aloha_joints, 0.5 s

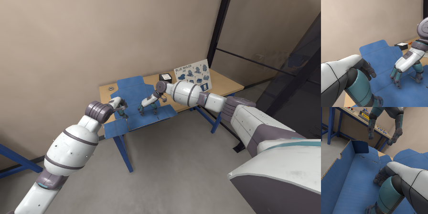R joints 64 44 -64 78 94 -58 -50, 740 -222 23, 1 0 -100, 34 94 0, 75, tips 22 11 153, 30 106 155, 6 106 154. L joints 46 22 -44 107 21 -66 49, 711 -56 139, 19 -35 -92, -96 14 -25, 62, tips 22 -17 153, 30 -99 154, 6 -100 154. Torso joints 558. Base. Head -25 42. Camera 114 -35 665, 68 -31 -67, -42 -91 0
[0.795, 0.393, -0.767, 1.876, 0.359, -1.151, 0.850, 0.52, 0.022, -0.017, 0.153, 0.030, -0.099, 0.154, 0.006, -0.100, 0.154, 1.125, 0.773, -1.115, 1.360, 1.637, -1.019, -0.872, 0.63, 0.022, 0.011, 0.153, 0.030, 0.106, 0.155, 0.006, 0.106, 0.154, 0.558, 0.000, 0.000, 0.000, -0.436, 0.732]

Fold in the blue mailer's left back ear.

[0.759, 0.465, -0.625, 1.828, 0.463, -1.200, 0.950, 0.52, 0.022, -0.017, 0.153, 0.030, -0.099, 0.155, 0.006, -0.099, 0.154, 1.117, 0.765, -1.117, 1.340, 1.641, -1.016, -0.898, 0.66, 0.020, 0.010, 0.153, 0.030, 0.104, 0.155, 0.005, 0.112, 0.155, 0.555, 0.000, 0.000, 0.000, -0.435, 0.732]
